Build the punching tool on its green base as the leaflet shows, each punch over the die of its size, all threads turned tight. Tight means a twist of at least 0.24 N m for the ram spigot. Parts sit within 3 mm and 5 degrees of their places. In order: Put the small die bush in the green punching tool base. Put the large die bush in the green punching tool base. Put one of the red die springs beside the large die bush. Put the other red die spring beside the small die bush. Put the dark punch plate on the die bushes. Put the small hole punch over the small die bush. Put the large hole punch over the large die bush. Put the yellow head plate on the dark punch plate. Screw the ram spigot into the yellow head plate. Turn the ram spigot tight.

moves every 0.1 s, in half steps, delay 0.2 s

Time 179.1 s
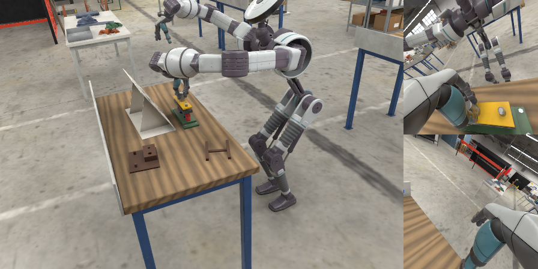C531 R426640794500600499436501577119t521486652i530630654m506630655e506618865 L458685669500600500433500426015t520467653i533433654m509430654e526621589

Lt504468489i497513494m498515492e497560490
Lt504466488i497514494e498560492
Le493566498
Le494566500
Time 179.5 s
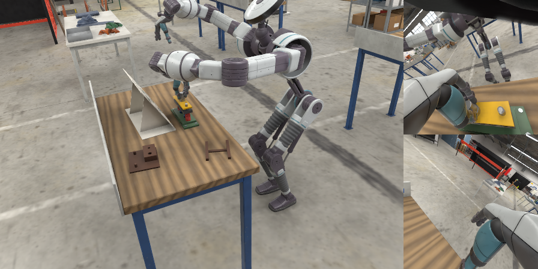C531 R426640794500600499436501577119t521486652i530630654m506630655e506618865 L458685669500600500433500426014t521466653i533433654m508430654e525633587

Le496562501
Le497546503
hold
hold
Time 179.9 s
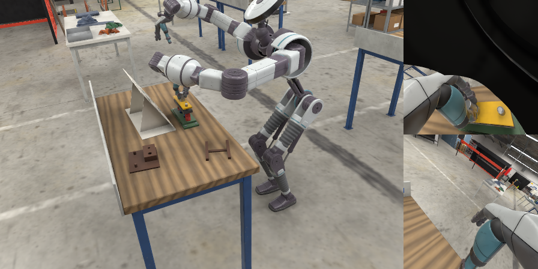C531 R426640794500600499436501577119t521486652i530630654m506630655e506618865 L458685668500600500433500426013t521465653i534434654m508430654e524645587

hold
L499498502t502480495i498508497m500510496
L494498502t500497499i500501499m500502499
L494498500t500501500i500499500m500499500
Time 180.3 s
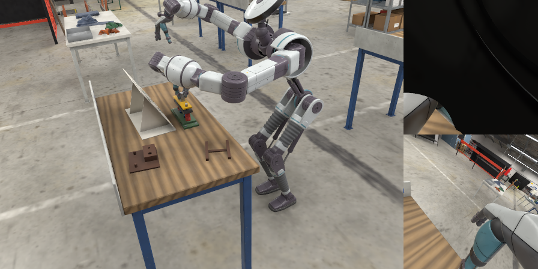C531 R426640794500600499436501577119t521486652i530630654m506630655e506618865 L458685668500600500433500426014t521466653i534433654m508430654e524646587

L495500497498496501500t500499500i500501500m500501500
L495500497498486501500t499500500i499501500m500501500
L496500499500472500500m500501499
L498502499501444502500t500503500i499498499m500499499
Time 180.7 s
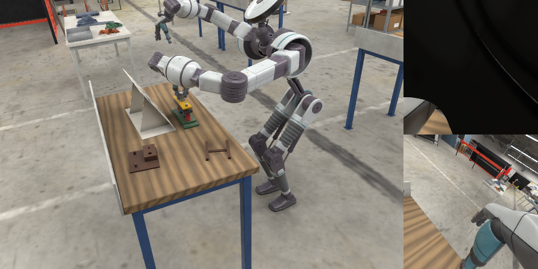C531 R426640794500600499436501577119t521486652i530630654m506630655e506618865 L457685668500600499436500423017t521467653i535431655m508428655e524646587

L499502498501418502500t500506500i500492499m500492499e568496440
L499502498501404502500t500505500i500486500m500489499
L499500498501402502500t501500500i500487500m501490499e582482438
L500498500503406503500t501496500i499495500m501497500
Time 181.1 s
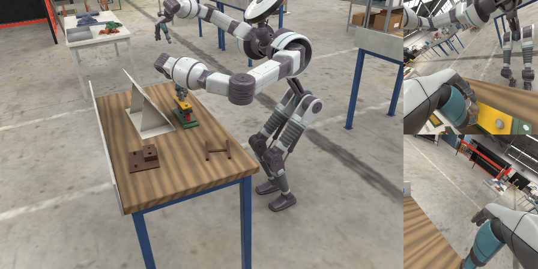C531 R426640794500600499436501577119t521486652i530630654m506630655e506618865 L457686668501600498485498401029t521471653i535423654m508421654e536645577

L502496499503412503500t501495500e569468456
L502498501503418503500t500496500m500502501
L501496502501424504500i500501501
L501498502501426504500m500501500e532454487
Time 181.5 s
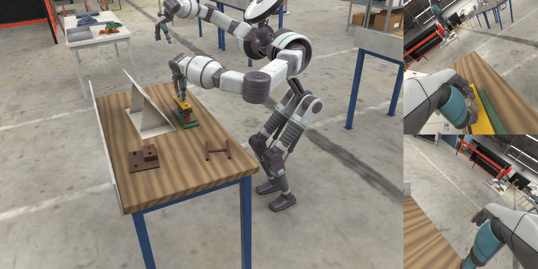C531 R426640794500600499436501577119t521486652i530630654m506630655e506618865 L457686668501600499549498413029t522467653i534418654m509418654e549638568

L500498500501428502500t500499500
Re502498499 L501498502501430502500i500501500e506480498
L501500502501428502500
L501498502499426502500
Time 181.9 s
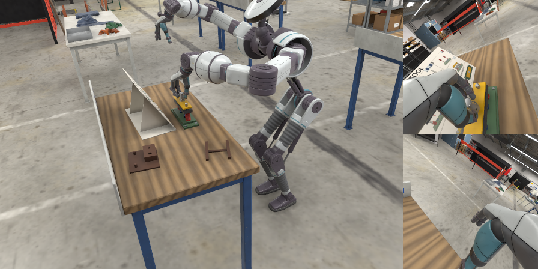C531 R426640794500600499436501577119t521486652i530630654m506630655e506618865 L457686668502600500590498456027t521466653i534419655m509419654e552631566

L499496502497424503500
L499500502499416502500e448474537
L499498502498406501500
L499498502496402501500e420470562
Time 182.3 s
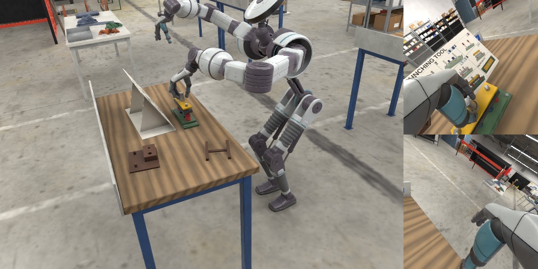C531 R426640794500600499436501577119t521486652i530630654m506630655e506618865 L457686668501600501600499506027t521465653i534419655m509419654e546627571

L499498502496402501500
L499498502496402499500e417452583
L499500504496402499500t500499500i500502500e428402599
L497496503494414500500t500496500i500505500m500504500e446386598
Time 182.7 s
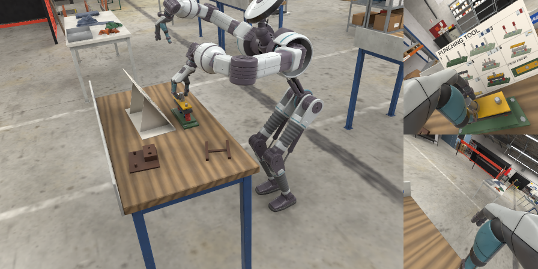C531 R426640794500600500436500577119t521486652i530630654m506630655e506617865 L457686668500600503564498577026t521465653i534419655m509419654e530621585

L498494501496432499500t500495500i500506500m500505500e467400584
L500496500498450499500t500495500i500507500m500505500e479426566
L499496498498464499500t500495500i499501499m500500499e486444554
L499498498498478499500t500495500i499500499m500499500
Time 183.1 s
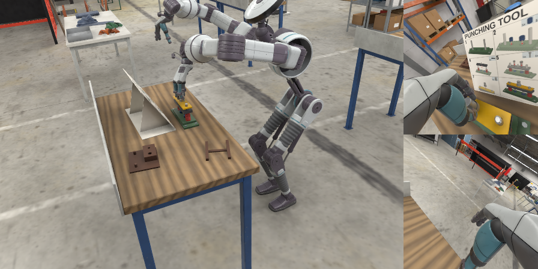C531 R426640795500600499436501577119t521486652i530630654m506630655e506618865 L457686669499600501525499597019t522461653i534423656m509421655e523601601

Lt500496499i499505499m500503499e496484516
Lt501491497i499509499m500506499
Lt501486495i499512497m500508497
Lt501487496i498510497m500506498
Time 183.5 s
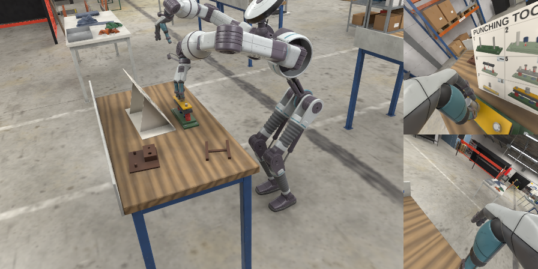C531 R426640794500600499436501577119t521486652i530630654m506630655e506617865 L457685669500600500516500599016t521460654i534424656m509424654e522597606

L501500502500506500500t501485496
L501498502500516500500t501488497i498507498m500503499
L502498501500532500500t501490497i499507498
L502500499500548500500t501489497
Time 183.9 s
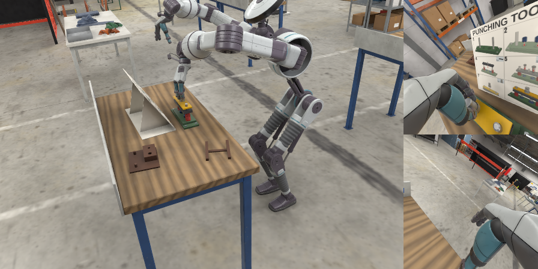C531 R426640794500600499436501577119t521486652i530630654m506630655e506618865 L457685669500600500521500598016t521460653i534424655m509424654e522597605

L502500499502568499500t502488496i499509497m499504498e544498450
L502500499502588499500t502486496i498509497m499505498
L502500499502600501500e575516417
L502500499502604501500
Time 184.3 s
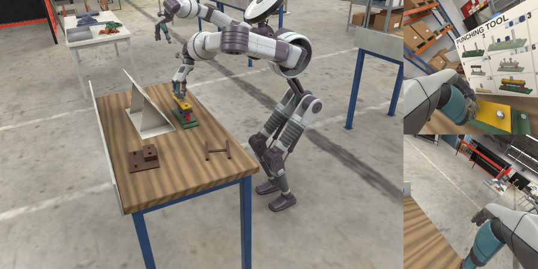C531 R426640794500600499436501577119t521486652i530630654m506630655e506618865 L457686669501600499571500570015t521460653i534425655m508424654e531597595

L502500499502600501500e581534417
L502500499504594501500
L502500499504588499500e566520446
L500500500504580499500
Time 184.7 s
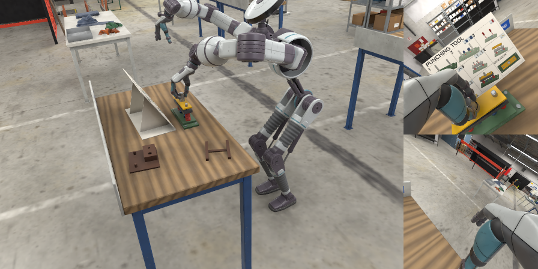C531 R426640794500600499436501577119t521486652i530630654m506630655e506618865 L457686668501600499599499513015t521460653i534424655m508424654e546603579

L500500500502572501500e539518468
L500500500504568501500
L500500500504564499500
L500500500504560499500
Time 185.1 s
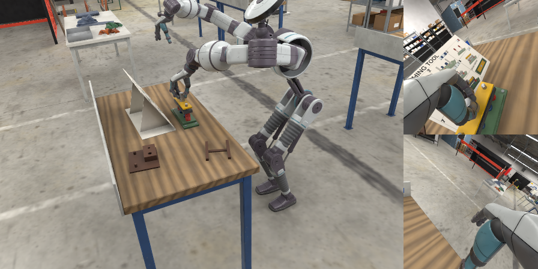C531 R426640794500600499436501577119t521486652i530630654m506630655e506618865 L457685668500600499591499459015t521460653i534425655m508424654e554607572

L501500502502560499500
L501500502502564499500
L500500500502566499500
L498500501499568498500
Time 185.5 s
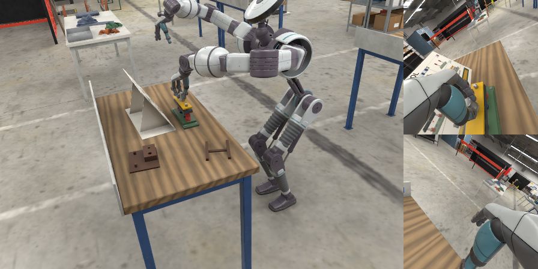C531 R426640794500600499436501577119t521486652i530630654m506630655e506618865 L457685668500600500563500422015t521460653i534425655m508424654e553617569

L499500502499574498500
L501500502499584498500e440550529
L501500502499592498500
L499502504499600498500e418530556
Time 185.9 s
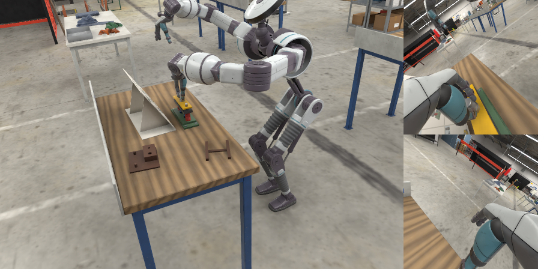C531 R426640794500600499436500577119t521486652i530630654m506630655e506618865 L457685668499600500504500400015t521460653i534425655m508424654e544630572

L499500504499602496500
L499500504497604497500e413506576
L499500504496604499500
L501500504496604499500e424496579
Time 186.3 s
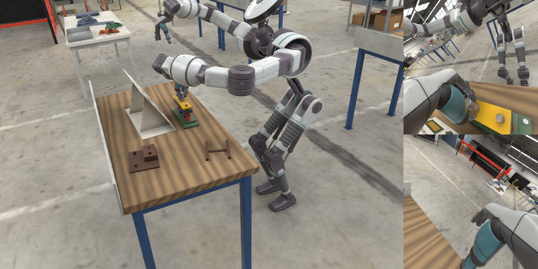C531 R426640794500600500436500577119t521486652i530630654m506630655e506618865 L456686668499600502441501419015t522460653i534425655m508425654e527636585

L501500504495590497500e444474567
L501500504495566497500t500486496m500503499e464450551
L501498504496540499500t500493498i499504499m500501500e479454535
Lt499500500i500501500m500499500
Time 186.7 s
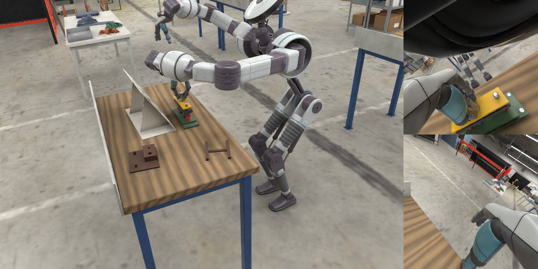C531 R425640794500600499436501577119t521486652i530630654m506630655e506618865 L456686668500600502404500471015t523461653i534425655m508425654e516631598

L502498501t499500500i500499500
Lt499500500m500499500
L500500500496492501500t499500500i500499500m500498500
L500500500496482501500t499501500i500498500m500498500
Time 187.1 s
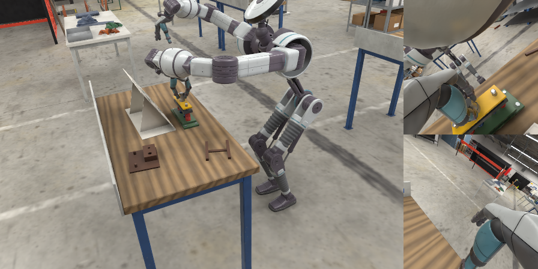C531 R426640794500600499436501577119t521486652i530630654m506630655e506618865 L456685668500600501403500477019t523463654i534424655m508424654e515629599

L500500500498454501500t499504499i500495499m500496500e518498476
L501500498500422500500e541496451
L503500495500402500500i500497500m500498500
L503500495500394500500t499500500i500498500e574496423
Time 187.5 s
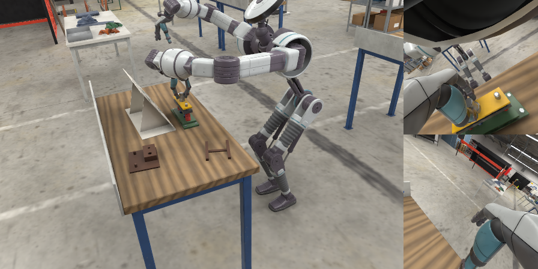C531 R426640795500600499436501577119t521486652i530630654m506630655e506618865 L456686669500600499415499447026t522466653i534420654m508421654e520628594

L501498496501394502500t500499500m501499500e583486425
L501498498502394501500i499500500e589474430
L504500499502398501500t500499500
L504500499503402503500e586456449
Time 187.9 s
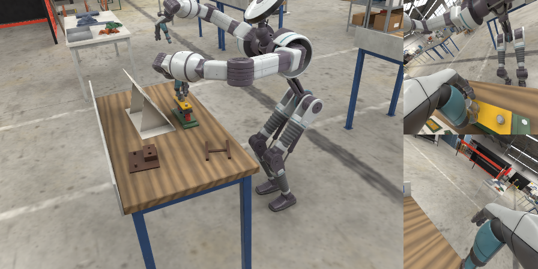C531 R426640794500600499436501577119t521486652i530630654m506630655e506618865 L457686668501600498478498403027t522466653i534418655m509419654e535625579

L501500498503408503500
L501496498503420503500e559438482
R500500500 L502498499501430504500
L502498501501434502500e533414514
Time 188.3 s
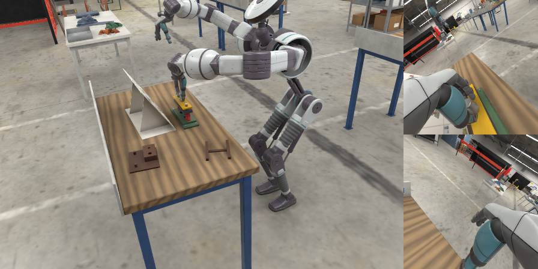C531 R426640794500600499436501577119t521486652i530630654m506630655e506618865 L457685668501600500549499413027t522466653i533419655m509419654e550613572

L501500502501440502500
L500498500499448502500
L501500498499450502500e509430533
L501500498499448502500e503462520
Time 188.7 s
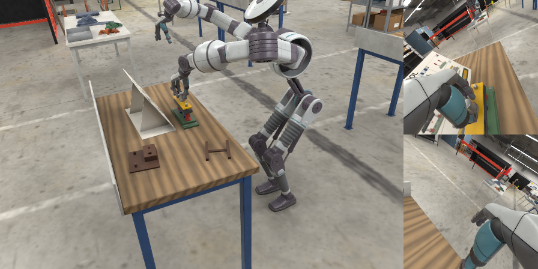C531 R426640794500600499436501577119t521486652i530630654m506630655e506618865 L457685668501600500581499441027t522466653i533419655m509419654e555596577

L502500499498444501500e494502502
L498498501499442502500e485532492
L498500499499442502500m500500501e476546490
L498500499498432501500e462554496
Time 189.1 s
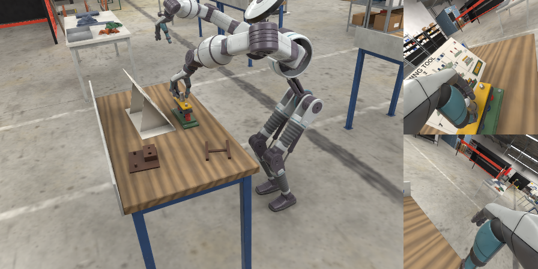C531 R426640794500600499436501577119t521486652i530630654m506630655e506618865 L457686669501600501598499479027t522466653i533419655m509419654e554594578

L498498501496418501500e444528522
L499500502496406501500
L499498504496398501500e420468578
L499500502496396501500e415466592
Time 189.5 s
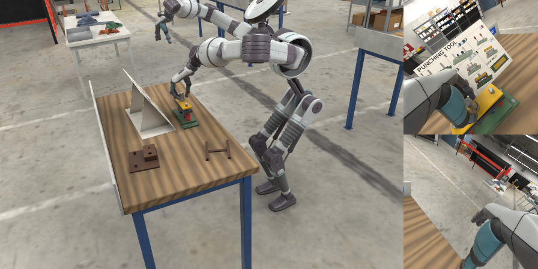C531 R426640794500600500436500577119t521486652i530630654m506630655e506618865 L457686668501600502595499531027t522466653i533419655m509419655e543601582

L498500501496396499500e416474596
L498498501496404499500t500497500i500504500m500504499
L498498501495422497500t500495500i500505500m500506499
L498500499495444497500i500506500e458498551
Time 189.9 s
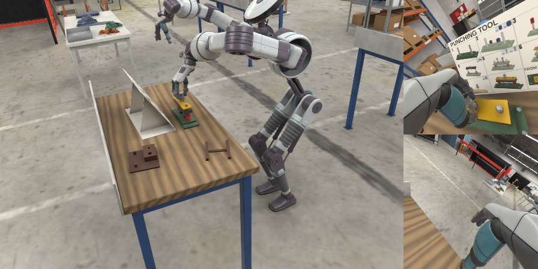C531 R426640794500600499436501577119t521486652i530630654m506630655e506618865 L457685669499600502541498591024t522464653i533420655m509420655e528596598

L500500500496460499500t500496500i500499500m499500500
L501498502496474499500t500499500m500498500
L500500500498488499500t500496499i500504499m500503499
Lt500492498i499508498m500506498
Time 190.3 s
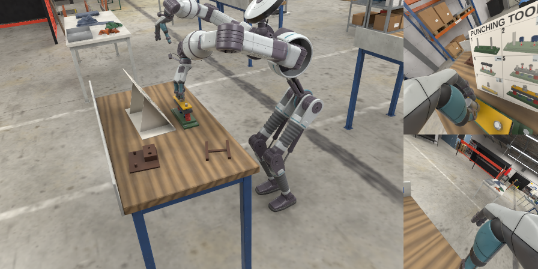C531 R426640794500600499436501577119t521486652i530630654m506630655e506618865 L457686669500600501517499599020t522461653i534421655m509421655e522596606

Lt500493498
Lt501492498
L500498500500504500500
L500498500500512500500
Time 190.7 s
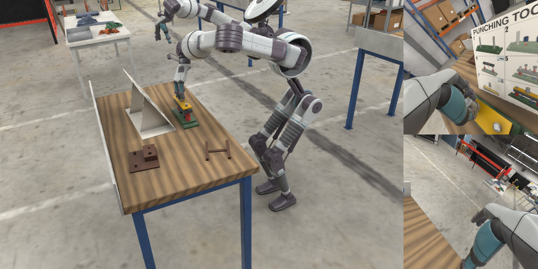C531 R426640794500600499436501577119t521486652i530630654m506630655e506618865 L457686669500600500516500599017t522460653i534423655m509423654e522596606

L500500500500526500500
L502500499500542500500e524494475
L500500500501562502500
L500500500501582502500t500491498e555502437
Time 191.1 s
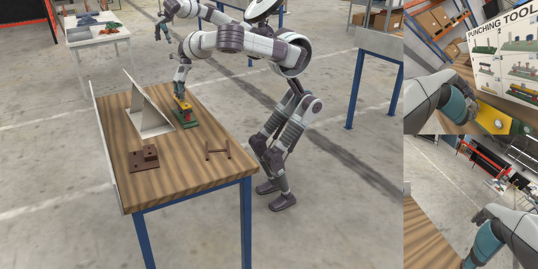C531 R426640794500600499436501577119t521486652i530630654m506630655e506618865 L457686669501600500534500594016t522460653i534423655m509424654e524596603

L499500498502596499500t501490497i499506498m500504498
L499500498502602499500t501488496i499507498m500505498e579524412
L499500498502600501500e582528415
L500500500504596501500
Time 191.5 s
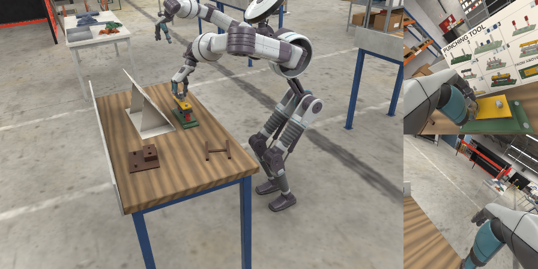C531 R426640794500600499436501577119t521486652i530630654m506630655e506618865 L457686668501600499586499551016t522460653i534424654m509424654e537598588

L500500500504590501500e568534438
L498500499504578501500e555514458
L498500501504570501500
L498500501504566499500
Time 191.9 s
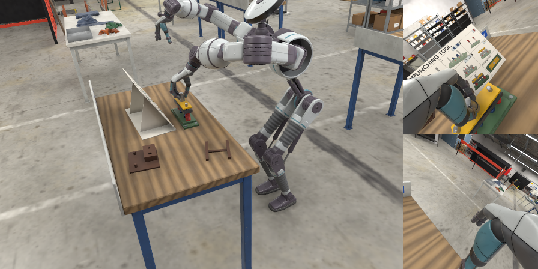C531 R426640794500600499436501577119t521486652i530630654m506630655e506618865 L457686668500600499598500481016t522460653i534424654m509424654e551603575

L498500501504562499500e516526481
L498500501502560499500
L499500502502558499500e497532490
L499500502501560498500
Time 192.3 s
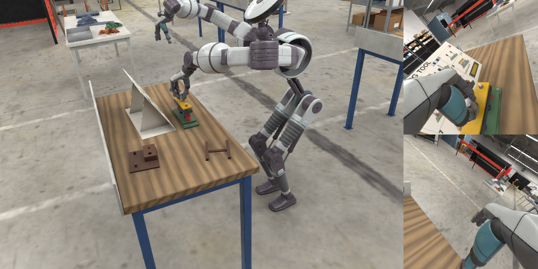C531 R426640794500600499436501577119t521486652i530630654m506630655e506618865 L457686668500600499582500443016t522460653i534424654m509424654e554608571

L499500502501562498500e478554496
L499500502501564498500
L499500502501568498500
L499500504501578498500e444558522
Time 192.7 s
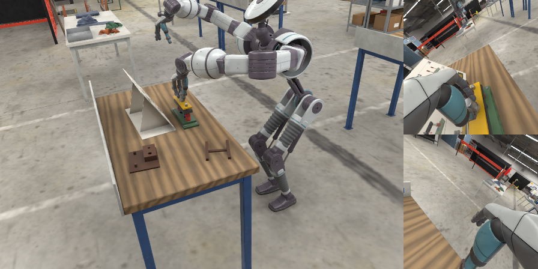C531 R426640794500600499436501577119t521486652i530630654m506630655e506618865 L457686668499600499548500412016t522461653i534424654m509425654e551619570

L497500505501586498500
L497500505499596496500e420540549
L499500504499602496500e415526561
L500500506497604497500
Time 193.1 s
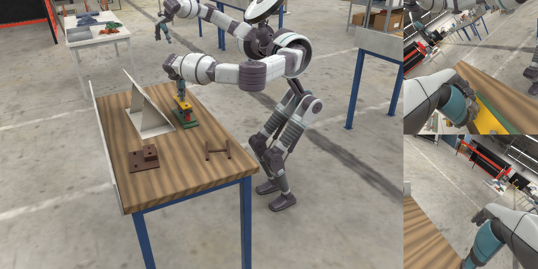C531 R426640794500600499436500577119t521486652i530630654m506630655e506618865 L456686668499600500487500401016t522460653i534424654m509425654e538630576

L500500506497604497500e414508578
L500500506497604497500
L500500506497600497500e432500575
L502500506495580497500e449484562
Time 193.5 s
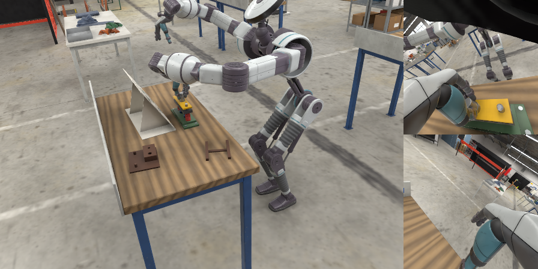C531 R426640794500600500436500577119t521486652i530630654m506630655e506618865 L456686668498600501422500438016t523461653i534424654m509425654e522634590

L502500506495556497500t499490497i499505499m500502499e469460546
L501498504496530499500t500497500i500502500m500501500
Lt500501500i500500499m500499500
Li500500499
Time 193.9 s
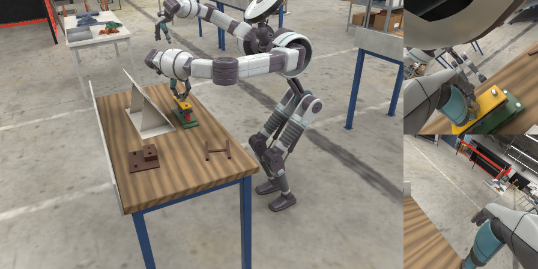C531 R426640794500600499436501577119t521486652i530630654m506630655e506617865 L456686668499600501403499477016t524461653i534423655m509425654e515629599

L501500502498498499500t499501500i500499500m500499500
L501500502498488499500m500498500
L502500499499472498500t499502500i499498500m500497500e511494487
L501500498500442500500i499498500
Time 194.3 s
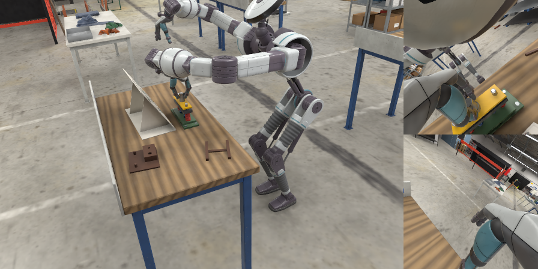C531 R426640794500600499436501577119t521486652i530630654m506630655e506617865 L456686669500600500403499474020t524463653i534422655m509423654e515629599

L501500496501412502500t500502499e550498441
L503500495500398500500t500500499
L503498497502394499500m500499500e576494423
L504498499502394501500t499500501i500499500e586480427
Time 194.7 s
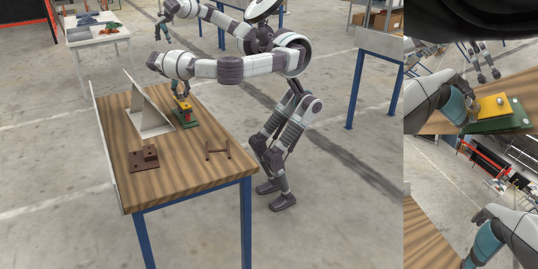C531 R426640794500600499436501577119t521486652i530630654m506630655e506618865 L456686668500600498440499420024t523465652i533420655m509421654e524628589

L504498499502396501500
L504498499503400503500e584468444
L501496498503402503500m500499500
L502498499503412503500e567438473
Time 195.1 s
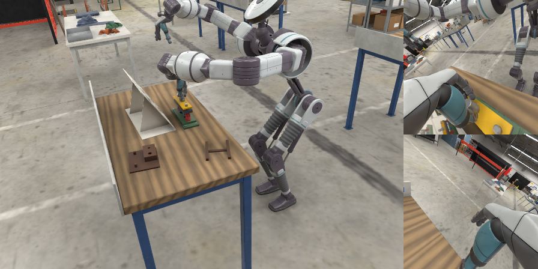C531 R426640794500600499436501577119t521486652i530630654m506630655e506618865 L457686668501600498503498400025t522465653i533419655m509420654e541622576

L502500501503426503500
L502498501501432504500e541418505
L502500499501438502500t499500500m500499501
L502498499501444502500
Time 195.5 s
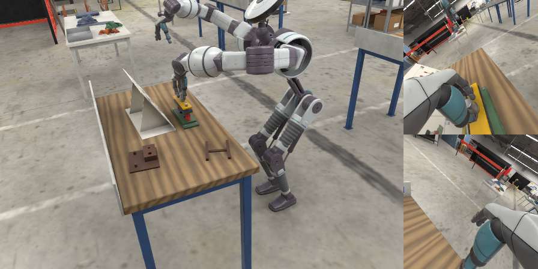C531 R426640794500600499436501577119t521486652i530630654m506630655e506618865 L457686668501600499563499422025t522465653i533419655m509419654e552607573

L502498499501448502500
L500498500501448502500e506438529
L501500502498446501500e496476516
L501502502498444501500e487516499
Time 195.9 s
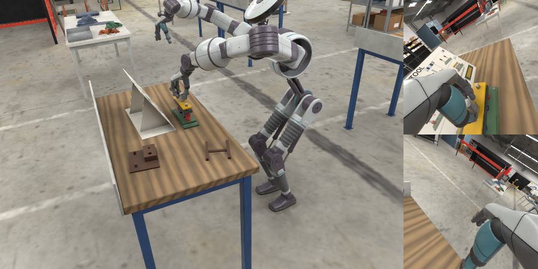C531 R426640794500600499436501577119t521486652i530630654m506630655e506618865 L457686668501600501588500453026t521465653i533419655m509418655e555592578

L498500501499442502500e483538490
L498500499499440502500e473550491
L499500498498426501500e454550505
L500498500498412501500
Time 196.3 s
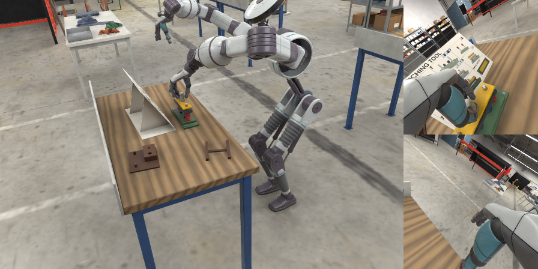C531 R426640794500600499436501577119t521486652i530630654m506630655e506618865 L457686668501600501600499495026t521465653i533419655m509418655e551598577

L499500502496402501500
L497500505496398499500e416466586
L497500505496396499500
L498498501496396499500t500498500i500502500m500502500e420478593
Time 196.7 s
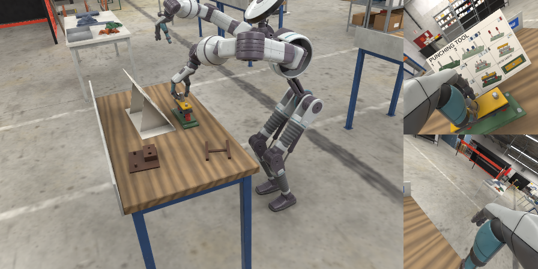C531 R426640794500600499436500577119t521486652i530630654m506630655e506618865 L457686669500600503578498563026t521465653i533419655m509418655e538598588

L500500500496410499500t500495500i500505500m500505500
L500498500495430497500t500494500i500506500m500506500
L500500500495450497500t500495500i500506500m500501500e465498545
L500500500496466499500t500495500i500500499
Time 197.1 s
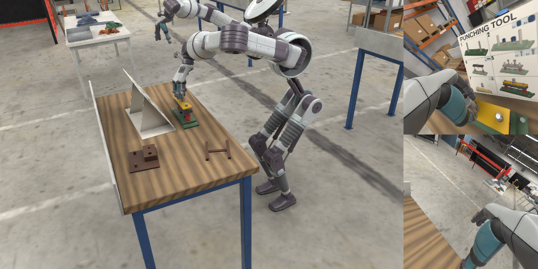C531 R426640794500600499436501577119t521486652i530630654m506630655e506618865 L457686669500600502528498596018t521461654i534423655m509421655e525596602

L501500502498480499500t501495498i500503499m500504498
L500500500t502490497i499505498m500507497
Li499507498m500508497
Lt502491497
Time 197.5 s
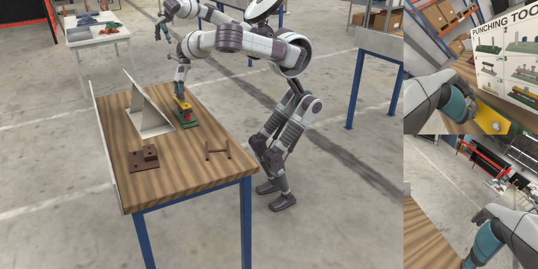C531 R426640794500600499436501577119t521486652i530630654m506630655e506618865 L457686669500600501516499599017t521459653i534423655m509421655e522596606

Lt502490497m499507498
hold
L502498499500502500500t502489497
L502498499500512500500
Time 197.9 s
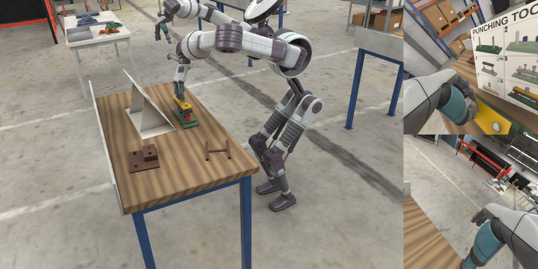C531 R426640794500600499436501577119t521486652i530630654m506630655e506618865 L456686669500600500516500599016t521459653i534424654m509422655e522596607

L502498499500526500500i499506498
L502498499500540500500t501488497
L500498500500558500500t500487496i498507498e535494461
L500498500502582501500
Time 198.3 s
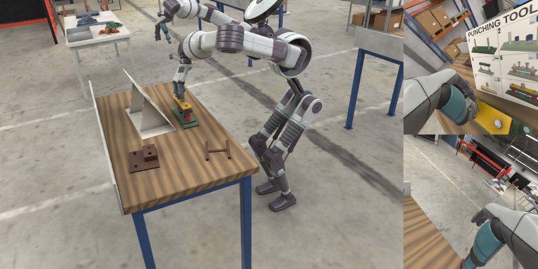C531 R426640794500600499436501577119t521486652i530630654m506630655e506618865 L457686669501600500539500592015t522459653i534424654m509423655e524596603

L502500499502600501500t500486496m500506497e573512418
L502500499502606501500t501487496e583520411
L502500499502606501500
L500500500502600501500e580538420
